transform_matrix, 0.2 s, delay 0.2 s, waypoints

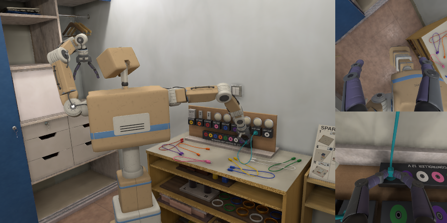R 71 -820 78, 30 -44 -85, 83 56 0, 6, tips 0 -13 144, 0 10 144. L 332 198 588, 15 -1 -99, 0 -100 1, 126, tips 0 75 146, 0 -74 147. Base. Camera -1435 203 741, 93 -28 -23, -30 -95 -5
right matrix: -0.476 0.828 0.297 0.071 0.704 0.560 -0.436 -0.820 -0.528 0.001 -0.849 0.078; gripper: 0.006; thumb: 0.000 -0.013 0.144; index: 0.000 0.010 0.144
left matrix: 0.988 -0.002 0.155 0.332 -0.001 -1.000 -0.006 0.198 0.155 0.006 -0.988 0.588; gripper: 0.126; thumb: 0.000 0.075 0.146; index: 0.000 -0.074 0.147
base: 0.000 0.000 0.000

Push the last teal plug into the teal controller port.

right matrix: -0.478 0.829 0.291 0.071 0.705 0.559 -0.436 -0.820 -0.525 -0.003 -0.851 0.076; gripper: 0.014; thumb: 0.000 -0.016 0.144; index: 0.000 0.013 0.144
left matrix: 0.988 -0.002 0.154 0.333 -0.001 -1.000 -0.007 0.196 0.154 0.007 -0.988 0.588
